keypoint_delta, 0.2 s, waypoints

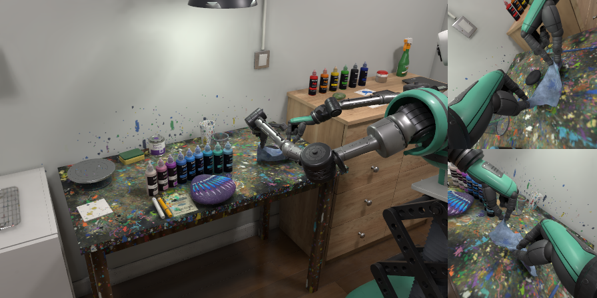R 274 698 1436, -33 92 -21, -81 -17 56, 0, tips 18 35 126, 18 51 126, 6 45 63, -10 43 56, -22 42 51. L 161 699 1418, 0 97 22, -31 21 -93, 0, tips 15 -38 125, 16 -53 126, 6 -45 63, -10 -43 56, -22 -42 51. Camera 812, 0 45 89, 100 0 0

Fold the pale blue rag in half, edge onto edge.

R503522474506499489498499494t499522492i502482492m500500500r500500500l500500500 L503521474502501491502502491t505461479i508535479m500500500r500500500l500500500
